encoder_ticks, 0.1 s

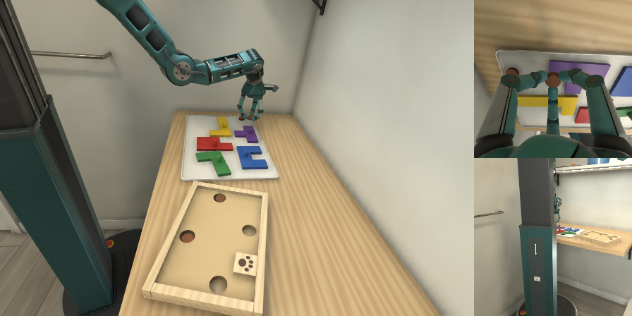R joints -6 31 69 27 -69 137, 598 101 926, 1 0 -100, -69 -72 -1, 23, tips 0 -20 152, 17 10 151, -17 10 151. Torso joints 788. Base. Camera 142 -694 1319, 38 74 -56, 91 -41 9
1980,2399,2831,2351,1264,3604,23,0,-20,152,17,10,151,-17,10,151,788,0,0,2048

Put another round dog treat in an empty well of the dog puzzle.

2045,2342,2942,2364,1193,3595,8,0,-10,147,5,3,145,-5,3,145,788,0,0,2048
